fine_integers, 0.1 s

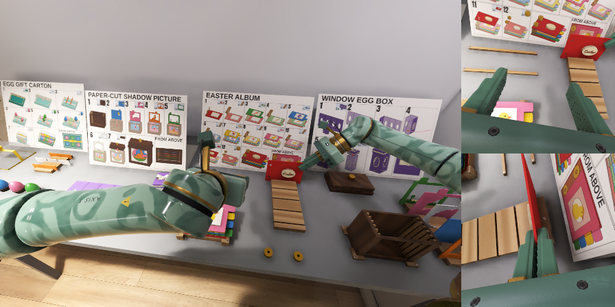R 502 -439 82, 25 67 -69, 86 -49 -17, 2. L 450 -139 196, 62 -51 -59, -63 -77 1, 74. Base. Head -22 39. Camera 178 -33 508, 72 -29 -63, -38 -93 0
50163,-43894,8229,-21991,-11789,-7928,217,45008,-13925,19615,24103,-8588,12137,7387,0,0,0,-3878,6804

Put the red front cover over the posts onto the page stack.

50172,-43908,8253,-21988,-11789,-7946,0,44253,-16177,21435,23631,-8886,12299,7387,-1,-4,0,-3867,6801
